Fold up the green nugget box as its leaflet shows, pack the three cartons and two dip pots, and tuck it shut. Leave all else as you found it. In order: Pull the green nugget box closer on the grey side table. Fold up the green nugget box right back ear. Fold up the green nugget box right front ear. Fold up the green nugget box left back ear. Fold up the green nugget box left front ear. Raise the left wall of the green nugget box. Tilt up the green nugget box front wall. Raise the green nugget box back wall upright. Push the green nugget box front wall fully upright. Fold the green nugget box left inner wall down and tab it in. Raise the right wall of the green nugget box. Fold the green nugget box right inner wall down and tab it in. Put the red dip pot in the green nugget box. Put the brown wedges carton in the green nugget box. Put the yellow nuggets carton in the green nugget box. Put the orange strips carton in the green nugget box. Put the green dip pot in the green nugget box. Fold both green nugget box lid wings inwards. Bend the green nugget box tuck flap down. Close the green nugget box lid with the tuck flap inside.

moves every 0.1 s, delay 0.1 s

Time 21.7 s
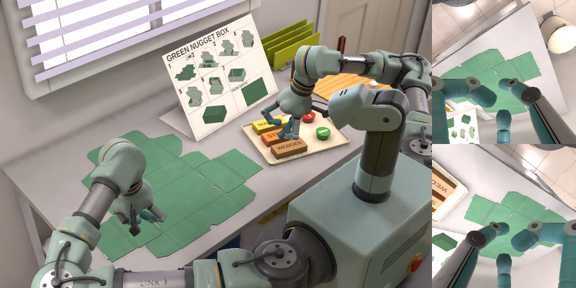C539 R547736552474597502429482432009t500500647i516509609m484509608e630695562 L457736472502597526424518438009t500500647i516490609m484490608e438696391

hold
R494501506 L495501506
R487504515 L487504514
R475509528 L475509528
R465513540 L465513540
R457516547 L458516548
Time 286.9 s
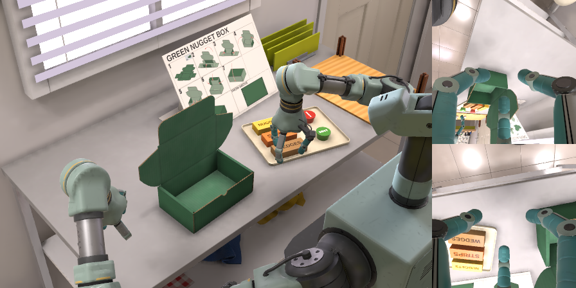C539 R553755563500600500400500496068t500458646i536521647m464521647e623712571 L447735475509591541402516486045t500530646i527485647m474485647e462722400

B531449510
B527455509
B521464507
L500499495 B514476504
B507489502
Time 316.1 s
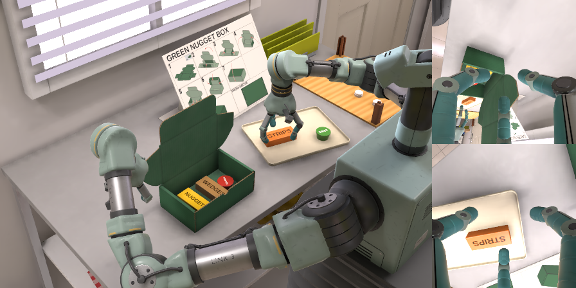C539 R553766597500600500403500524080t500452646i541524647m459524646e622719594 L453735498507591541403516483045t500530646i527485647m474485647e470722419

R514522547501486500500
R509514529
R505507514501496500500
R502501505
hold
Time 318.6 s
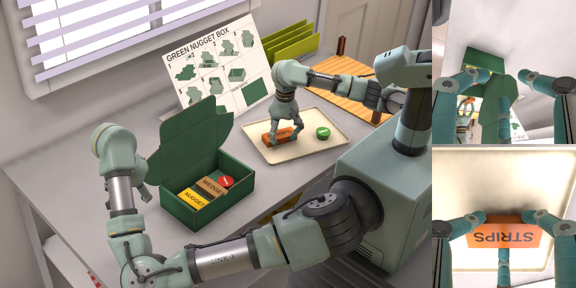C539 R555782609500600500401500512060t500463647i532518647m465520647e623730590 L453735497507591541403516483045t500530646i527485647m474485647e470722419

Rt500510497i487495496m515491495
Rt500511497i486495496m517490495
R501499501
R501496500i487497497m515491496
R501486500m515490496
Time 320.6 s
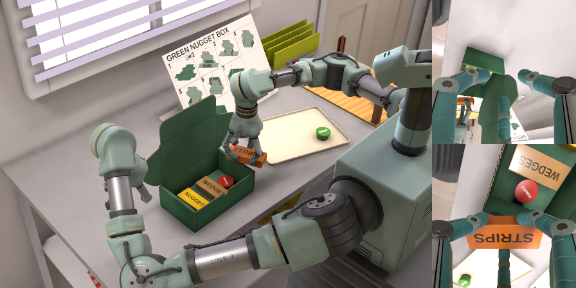C539 R516760551501600500452500588053t500467646i527512645m465520647e582705581 L453735498507591541403516483045t500530646i527485647m474485647e470722419

R439499441500526501500
R438500446500521501500
R440503456500514501500
R446504467500508501500
R462503480
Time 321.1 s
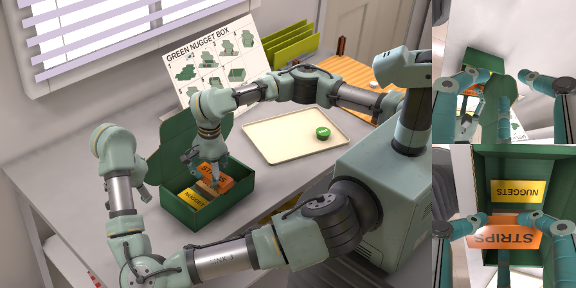C539 R492761533501600500474500597053t500467646i527513645m465520647e559703558 L453735497507591541403516483045t500530646i527485647m474485647e470722419

R479502490t500508498i490502498m516488495
hold
R499499500500500501500i491497497m517491495
hold
hold
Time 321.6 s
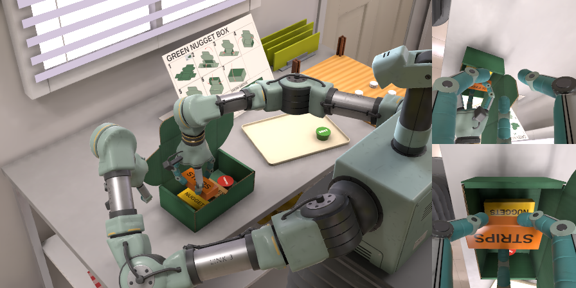C539 R488762531501600500475500597053t500468646i527513645m465521647e555703552 L453735498507591541403516483045t500530646i527485647m474485647e469722420

hold
R499503501
R497509503
R495521505
R495530505i489499497m516489495
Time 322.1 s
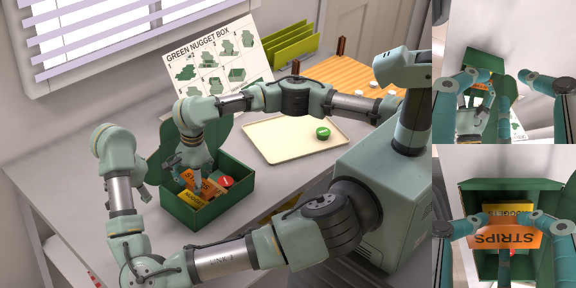C539 R486764532501600500475500597052t500468646i527512645m465521647e555705550 L453735498507591541403516483045t500530646i527485647m474485647e470722419

R497534504
R500532502t500505499i492499498m512491497
R501523500t500502499i497500499m504497499
R502514499t500499500i501500500m500501500
Rt500498500i502501500m499502500
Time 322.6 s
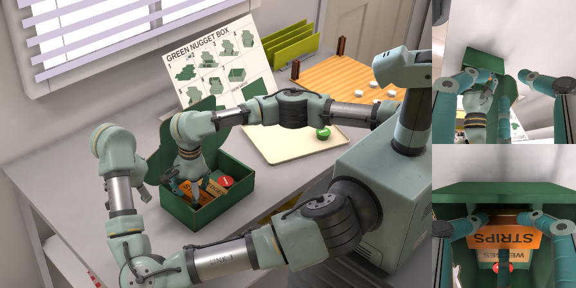C539 R485776533501600500475500597055t500467646i528512645m464521647e554712547 L453735498507591541403516483045t500530646i527485647m474485647e470722419

Rt500497500i503502500m498502500
Rt500496500i504503500m497502500
R502497500t500490501i509507501m494503500
R502488500i508507501m496501500
R503476500t500499501i502504501m504497500
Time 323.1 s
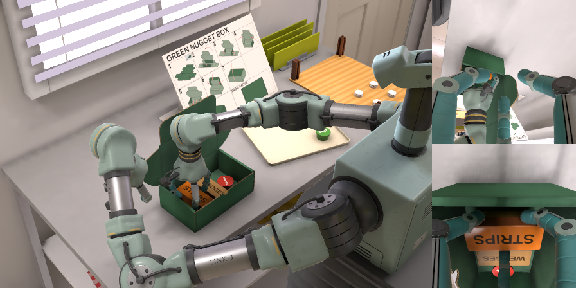C539 R485776533501600500475500597071t500458646i536518646m459524647e554713547 L453735498507591541403516483045t500530646i527485647m474485647e469722419

R508463499t500503500m507496500
R516456499
R532461502
R550473509
R563486522
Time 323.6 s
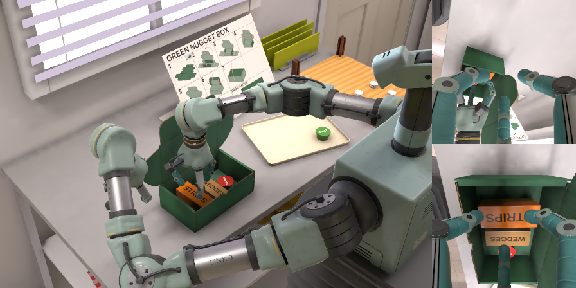C539 R492763533500600501475499597064t500460647i534520646m466520647e559704557 L453735497508591541403516483045t500530646i527485647m474485647e469722419

R569494536e551500560
R571498546e559505559
R570499551
R570500553
R569500553
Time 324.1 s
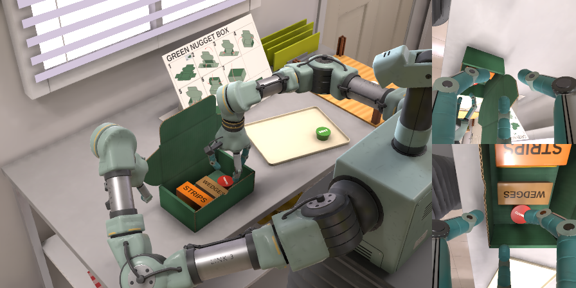C539 R521762551500600500475500597064t500460647i534519646m466520647e582704580 L453735498507591541403516483045t500530646i527485647m474485647e470722419

R569500554e571502539
R569499554e573506533
R569500555
R568500556
R566502557
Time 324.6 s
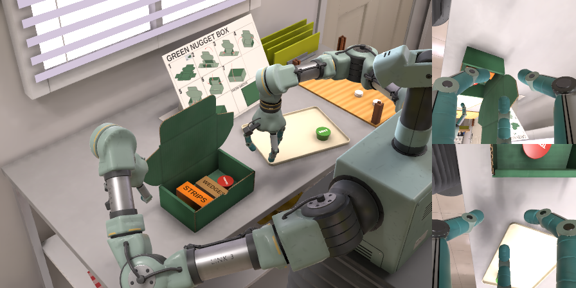C539 R545762571500600500475500597064t500460647i534519646m466520647e611705594 L453735498507591541403516483045t500530646i527485647m474485647e470722419

R563503558
R561504559e569507506
R561506560e565511501
R561511560e563513497
R561515559e558512494
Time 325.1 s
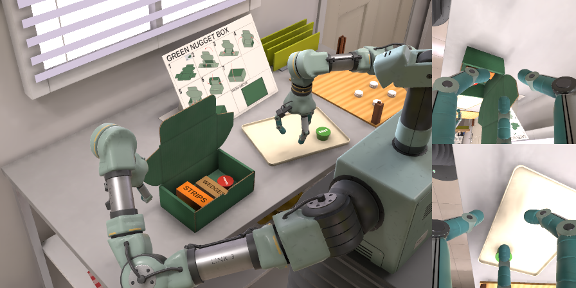C539 R569764594500600500475500597064t500460647i534520646m466520647e639708596 L453735498507591541403516483045t500530646i527485647m474485647e470722419

R560519557e553510492
R558520553
R548517543
R535512532
R521507518
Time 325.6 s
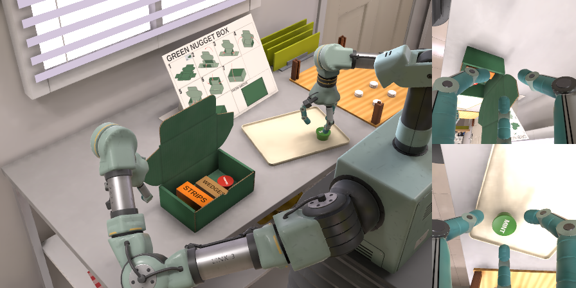C539 R590772614500600500475500597064t500460647i534520646m466520647e657711593 L453735498507591541403516483045t500530646i527485647m474485647e470722419

hold
hold
hold
hold
R499504499
R499511498
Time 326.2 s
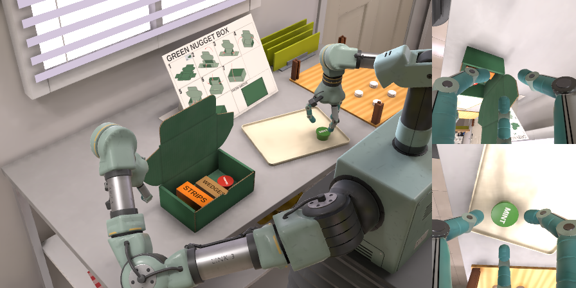C539 R592773616500600500475500597064t500460647i534520646m466520647e659711593 L453735498507591541403516483045t500530646i527485647m474485647e470722419

R498521497
R498527497t500504500i497498501m504497500
R498525498t500512500i490495501m511493500
R499519499t500512500i490494500
R500510499t500512500i489494500m511493500
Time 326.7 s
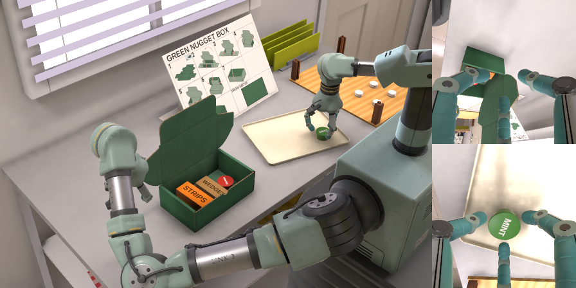C539 R591782615500600500475500597045t500470647i527515647m474515647e657715592 L453735498507591541403516483045t500530646i527485647m474485647e470722419

Rt500501500i498499499m502499499
Rt500504498i494497497m507496497
Rt500508496i489493495m512493494
Rt500511496i486492495m514491494
Ri487492495
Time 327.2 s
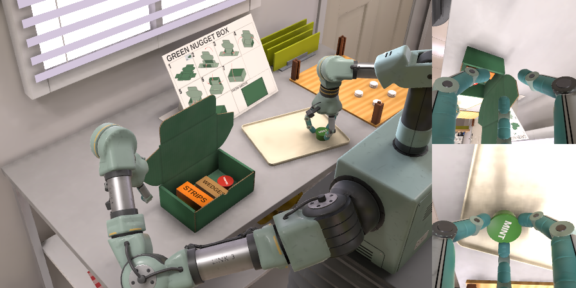C539 R591782615500600500475500597043t500471646i526515646m475515646e657716592 L453735498507591541403516483045t500530646i527485647m474485647e470722420

R501500499
R501498499
R501487499
R500474497
R493462491
R483458482
R467463467
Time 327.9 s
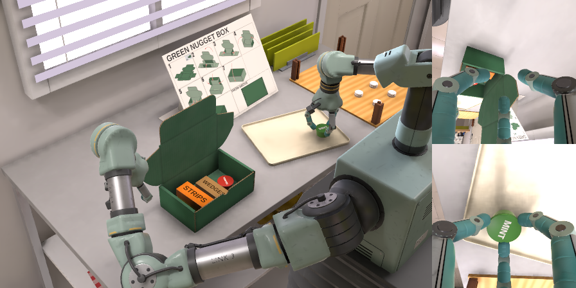C539 R590775614500600500475500597043t500471646i526515646m475515646e657712593 L453735498507591541403516483045t500530646i527485647m474485647e470722419

R453471453
R444478444
R440481439
R439483437
R439484436
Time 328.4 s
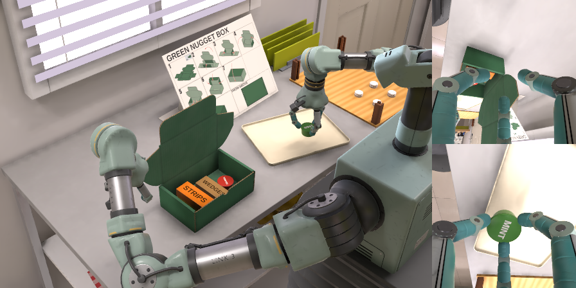C539 R570765596501600500475500597043t500471646i526515646m475515646e638707596 L453735498507591541403516483045t500530646i527485647m474485647e470722419

R439485436e425493496
R439487439
R437490442
R435493446
R432496447e421498473
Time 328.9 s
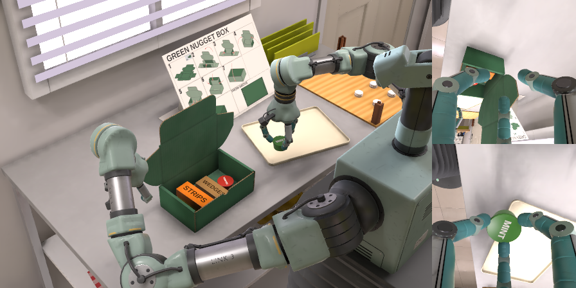C539 R543760570501600500475500597043t500471646i526515646m475515646e609703593 L453735498507591541403516483045t500530646i527485647m474485647e470722419

R430497448e421501466
R428499449
R428500453
R433503460
R442504470
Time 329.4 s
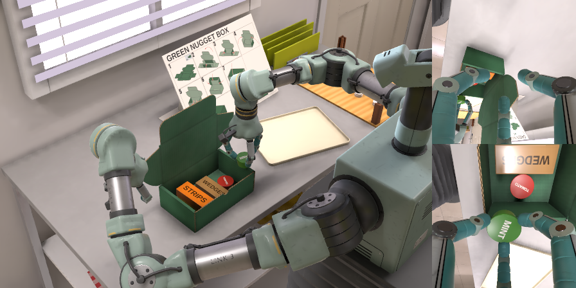C539 R517760553501600500475500597043t500471646i526515646m475515646e579703578 L453735498507591541403516483045t500530646i527485647m474485647e470722419

R460504481
R478502491
R492500497
Rt500511496m512491495
hold
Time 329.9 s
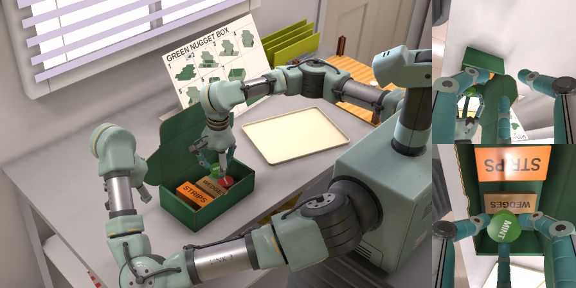C539 R504762547501600500475500597043t500471646i526515646m475515646e570704570 L453735498507591541403516483045t500530646i527485647m474485647e470722419

hold
hold
R499504502e499509497
R497512504e498515495
R496524506e498524493
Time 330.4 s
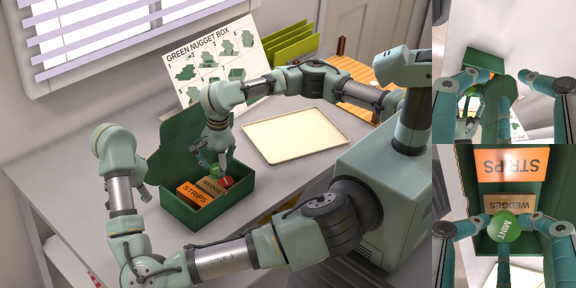C539 R503763547500600500475500597043t500471646i526515646m474514646e570705570 L453735497507591541403516483045t500530646i527485647m474485647e470722419

R496533506 L502498501t500497501i496502500m504502500
R498535504 L504497507t500496501m505503500
R500531502t500508497i491494497m510493496 L507496516t500496500i495502500
R501521500t500503499i497498499m503498499 L512493533t500494500i495503500m505503500
R502512500t500499500i501500500m499500500 L516490548t500495498i495503498m505503498
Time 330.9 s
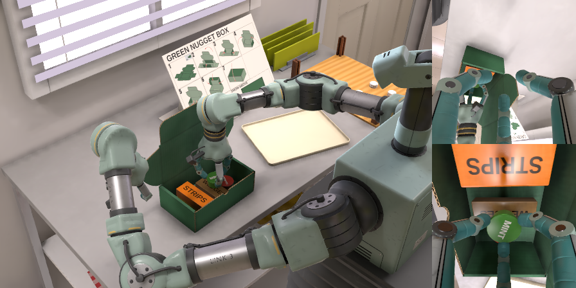C539 R501774549501600500475500597044t500470646i526515646m474514646e569714568 L454735500508591541403516483036t500526647i522487647m478487647e469721423

Rt500498500i502501500m498501500 L516489559t500486495i484510492m517510492
Rt500497500i503502500m497502500 L512491562t500496499i494503498m506503498e502497564
R502500500t500496500i504502500m497502500 L500496556t500491497i488507495m512507495
R502495500t500494500i505503500m495503500 L490500547t500506503i508495504m492495504
R502482499t500496500i503502500 L488501532
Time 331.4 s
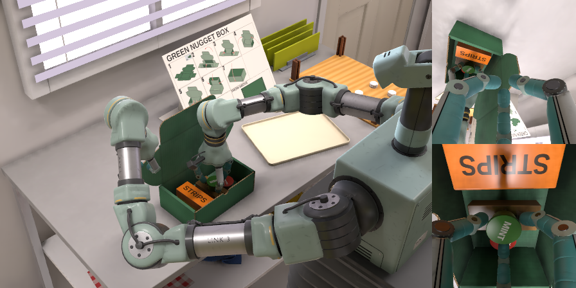C539 R502777549501600500475500597052t500466646i530517646m471516646e569715568 L457733522508591541403516483008t500515644i510494642m491495642e469720445

R502469499t500504500i496498500m504498500 L492501518
R503458500500497500500t500511500i490495500m510495500 Li504498502
R505455501500494500500t500511500i490494500m510495500
R508462503500488500500t500505500i496498500m504498500
R511473505500483500500t500504499i495497498m505497498
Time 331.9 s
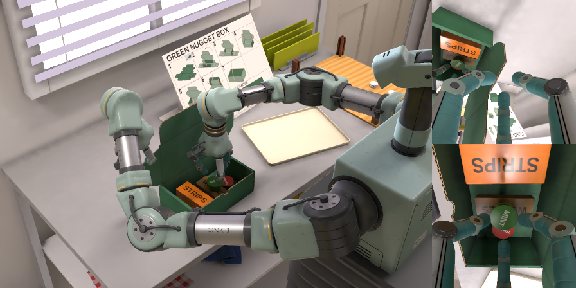C539 R502763549500600500470500595037t500474646i523513646m477513647e570706570 L454733528507591541403516483027t500522647i519489647m482489646e470720450

R513482506500478500500t500503500i498499500m503498500
R514487507500476500500t500502499i497498499m503498499
R514488506500475500500t500505499i493496498m507496498e508504507
R515489506500475500500t500499500i501500500m500500501
R515489506500475500500t500503499i497498499m504498499
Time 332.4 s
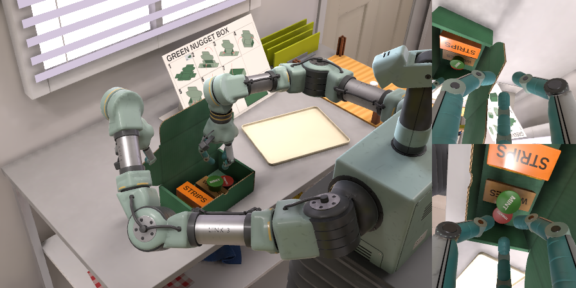C539 R506758551500600501445500583026t500478645i518510645m482510645e574705574 L454734528507591541403516483027t500522647i519489647m482489646e470720450

R515489506500475500500t500500501i501501502m498501501
R515489507500475500500t500502500i498499500m502499499
R514489506500475500500t500505498i493496497m507496497
R514489506500475500500t500500501i499500500m501500500
R514489506500475500500t500503499i496498499m504498499
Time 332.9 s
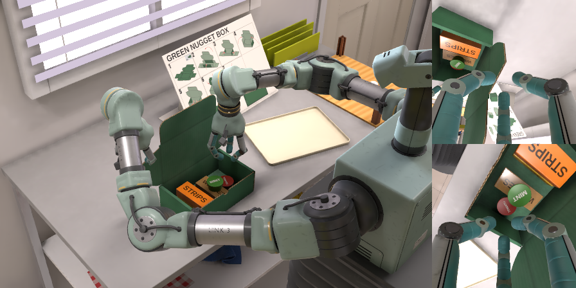C539 R512754554500600500418500557018t500481645i514508644m486508644e578705578 L454734528507591541403516483027t500522647i519489647m482489646e471720450

R515489506500475500500t500497502i505503503m495503503e509506506
R515489507500475500500i504502502
R515490507500475500500
R514490507500475500500
R515490506500475500500
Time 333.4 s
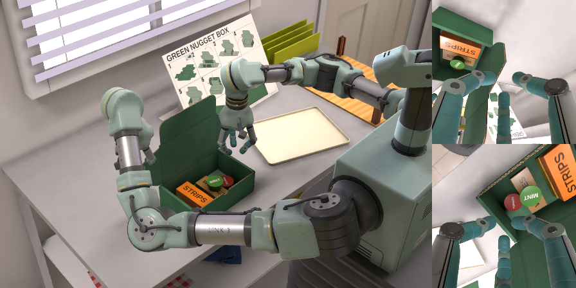C539 R517751556500600500405499530027t500479647i518511646m482511647e582706580 L454734528507591541403516483027t500522647i519489647m482489646e471720450

R514489507500475500500
R512488509501475501500m499500500
R509487512502476503500e507506504
R506485514503476505500
R505485516504476506500
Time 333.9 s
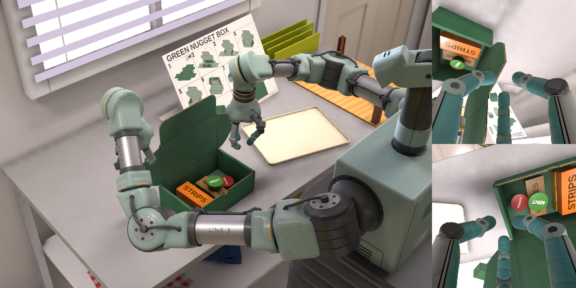C539 R521747560498600501400498496028t500478647i519511646m481511647e586706583 L454734528507591541403516483027t500522647i519489647m482489646e471720450

R503484518505475507500
R503484519505475507500
R502484519504475508500
R502484519504476508500e513507506
R502485519504476508500e512509505
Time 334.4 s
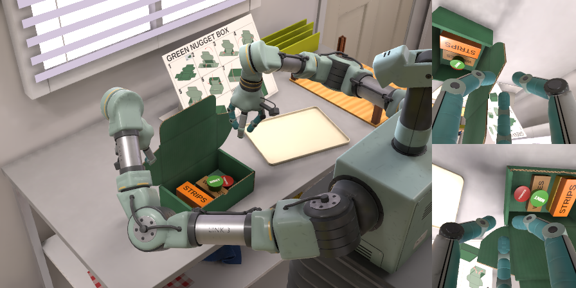C539 R521741567487599504408490463028t500478647i519511646m481511647e591709585 L454734528507591541403516483027t500522647i519489647m482489646e471720450

R502485519505476508500e511510504
R503485519505476507500
R503484519505476507500e510510503
R502484519504475507500e510509503 L501498500
R501485519504475508500e507511501
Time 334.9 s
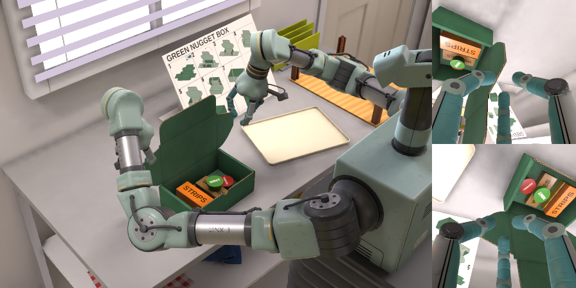C539 R521735574476597504426485435028t500478647i519511646m481511647e596712587 L454734528507591541403516483027t500522647i519489647m482489646e471720450

R499487519504475508500e503516498
R496491517505476508500e498521494
R491497516505476508500e494521492
R487500515505476508500e492519491
R485502515504476507500e490517490
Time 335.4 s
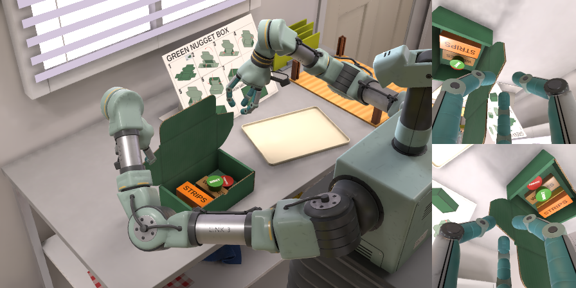C539 R518732582465594499456482412028t500478647i519511646m481511647e596718586 L454733528507591541403516483027t500522647i519489647m482489646e471720450

R485503514504477507500
R488502511504481506500
R492502508503486505500
hold
hold
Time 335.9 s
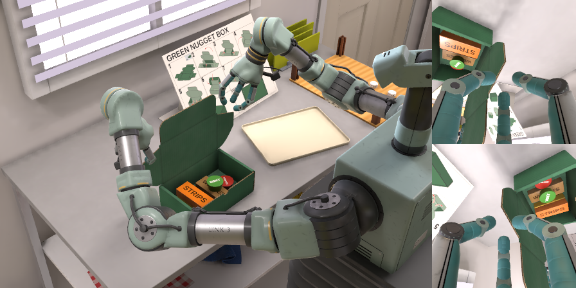C539 R513733586459591493480484403028t500478647i519511646m481511647e593723583 L454734528507591541403516483027t500522647i519489647m482489646e471720450

R501499500
hold
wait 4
L503498500
hold
hold
